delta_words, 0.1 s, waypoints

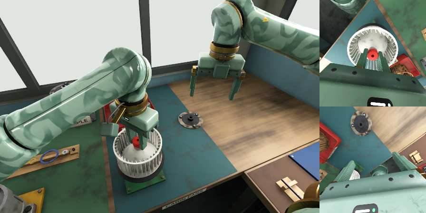R 163 266 392, 0 100 0, 99 0 -16, 110. L -61 335 261, 0 100 0, -83 0 56, 28. Base. Camera 1340, 0 63 78, 100 0 0

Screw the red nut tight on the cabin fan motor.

R right 0 tipaway 0 open 1 L up 1 cw 53 close 28 B501500500
